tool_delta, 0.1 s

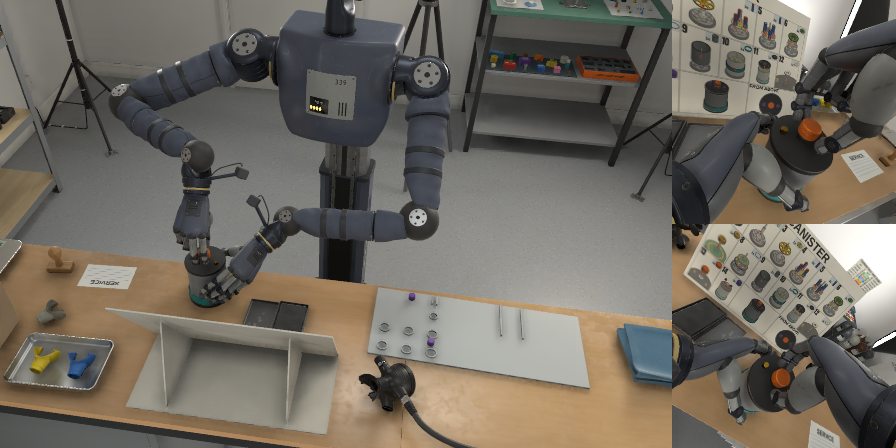R -277 971 997, 0 100 0, -5 0 -100, 35, tips 14 22 124, 24 72 126, 6 72 126, -10 41 63, -22 40 57. L -267 1039 994, -83 55 8, 10 0 100, 96, tips 15 18 120, 21 -112 121, 4 -111 123, -13 -112 119, -28 -109 99. Base. Camera 1112, 2 66 75, 100 -3 0

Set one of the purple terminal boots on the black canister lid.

R500500500500500500499t501500500i500500500m500500500r500500502l500500501 L500500500t500500500i500501501m500500500r500500500l500499500 B500500500
